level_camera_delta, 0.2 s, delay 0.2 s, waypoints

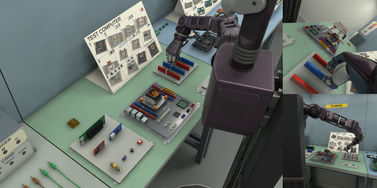R 173 983 1179, 0 100 0, -61 0 -79, 17, tips 13 24 104, 20 54 105, 5 53 104, -8 34 55, -18 33 50. Base. Camera 1043, 0 72 70, 100 0 0

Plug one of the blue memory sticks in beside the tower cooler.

R499528499500500500503t500499501i500500500m500502501r500500501l500500500 B500500500
